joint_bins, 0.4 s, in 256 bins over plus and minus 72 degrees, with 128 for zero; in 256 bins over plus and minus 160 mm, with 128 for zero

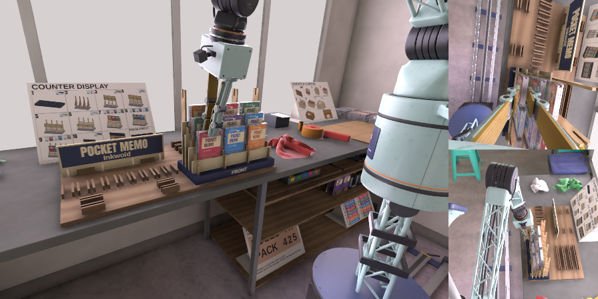R joints -44 40 117 -40 23 21, 598 423 180, 23 -13 -97, 84 -48 26, 21. Torso joints 251. Base. Camera 258 1009 354, 42 -84 -34, -89 -46 4

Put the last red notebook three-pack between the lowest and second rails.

127 122 125 141 136 115 23 128 128 128 128
